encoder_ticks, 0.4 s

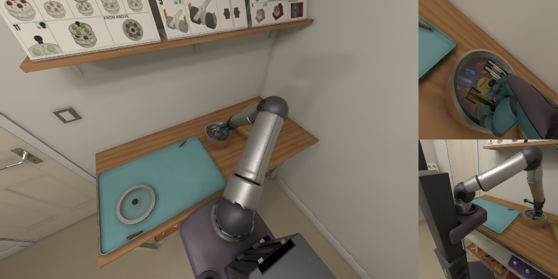R joints 55 62 27 84 -9 13 -36, 561 -298 927, -11 0 -99, 99 -4 -11, 4, tips 17 32 107, 18 59 107, 7 44 64, -10 42 58, -22 41 52. Torso joints 823. Base. Camera 10 115 1705, 56 -31 -77, -48 -88 0
2672,2753,2350,3004,1947,2202,1637,4,17,32,107,18,59,107,7,44,64,-10,42,58,-22,41,52,823,0,0,2048

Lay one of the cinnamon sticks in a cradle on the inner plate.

2684,2718,2363,3021,1952,2214,1638,5,18,33,106,18,60,107,7,44,65,-10,42,57,-21,41,52,823,0,0,2048
